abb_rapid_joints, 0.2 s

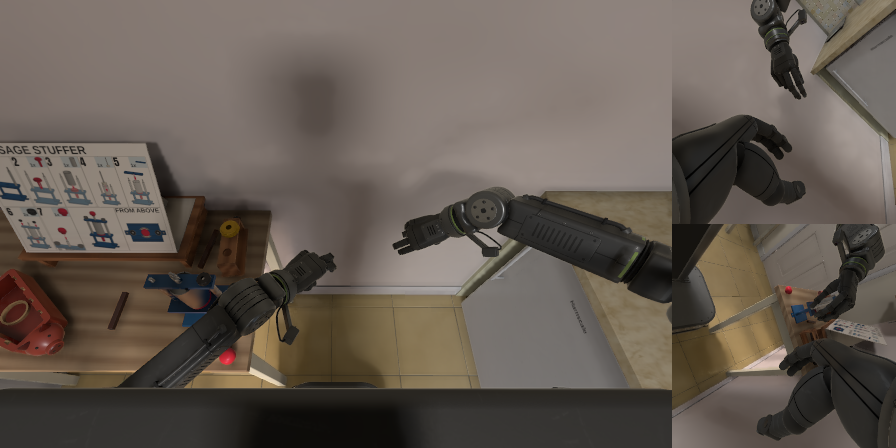R joints 46 57 -75 102 91 -45 -85, 450 -181 193, 37 2 -93, -31 95 -10, 60, tips 13 3 104, 20 75 106, 5 76 105, -9 34 55, -18 33 50. L joints -7 31 -39 123 11 -38 1, 372 34 193, 33 -19 -93, -62 70 -36, 36, tips 13 -15 105, 20 -64 106, 5 -64 105, -8 -34 55, -18 -33 50. Torso joints 933. Base. Head 0 57. Camera 121 1 790, 54 0 -84, 0 -100 0
T_ROB_R: MoveAbsJ [46.4,57.0,-74.7,101.6,90.5,-45.2,-85.4], vmax, fine, tool0;
T_ROB_R: g_MoveTo 60.0;
T_ROB_R: Set_thumb [12.6,3.0,104.5];
T_ROB_R: Set_index [20.0,75.4,105.7];
T_ROB_R: Set_middle [5.3,75.9,105.3];
T_ROB_R: Set_ring [-8.6,34.2,55.2];
T_ROB_R: Set_little [-17.7,33.2,49.8];
T_ROB_L: MoveAbsJ [-7.0,30.9,-39.3,122.6,11.0,-38.2,1.1], vmax, fine, tool0;
T_ROB_L: g_MoveTo 36.0;
T_ROB_L: Set_thumb [13.0,-15.1,104.5];
T_ROB_L: Set_index [20.3,-63.8,105.7];
T_ROB_L: Set_middle [4.9,-63.6,105.2];
T_ROB_L: Set_ring [-8.0,-33.5,55.4];
T_ROB_L: Set_little [-17.6,-32.7,49.7];
Set_torso [933.1];
Set_base [0.0,0.0,0.0];
Set_head [0.1,57.2];

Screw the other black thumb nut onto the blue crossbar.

T_ROB_R: MoveAbsJ [46.4,56.9,-74.7,101.7,90.4,-45.2,-85.3], vmax, fine, tool0;
T_ROB_R: Set_thumb [12.6,3.1,104.5];
T_ROB_R: Set_index [20.0,74.7,105.7];
T_ROB_R: Set_middle [5.2,76.7,105.3];
T_ROB_R: Set_ring [-8.7,34.2,54.5];
T_ROB_R: Set_little [-17.9,33.2,49.6];
T_ROB_L: MoveAbsJ [-7.1,31.0,-39.2,122.6,11.1,-38.1,1.2], vmax, fine, tool0;
T_ROB_L: g_MoveTo 36.2;
T_ROB_L: Set_thumb [12.7,-14.6,104.5];
T_ROB_L: Set_index [20.3,-63.7,105.7];
T_ROB_L: Set_middle [4.8,-64.0,105.2];
T_ROB_L: Set_ring [-8.0,-33.4,55.4];
T_ROB_L: Set_little [-17.4,-32.7,49.7];
Set_base [37.7,-41.2,0.0];
